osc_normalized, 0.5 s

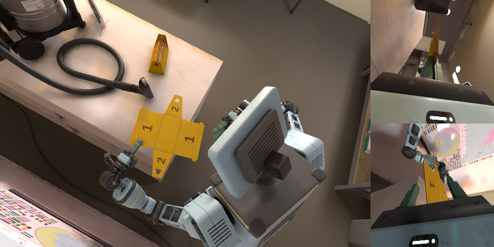R 334 -18 162, -6 98 -17, 18 18 97, 70. L 495 294 122, 39 -92 -1, 1 -1 100, 2. Base. Camera 221 389 1129, 22 -30 -93, -55 -82 14

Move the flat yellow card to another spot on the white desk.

[0.035, 0.051, -0.132, 0.123, -0.152, 0.000, 0.27, 0.000, -0.004, -0.002, -0.009, -0.003, -0.005, 1.00, 0.000, 0.000, 0.000]
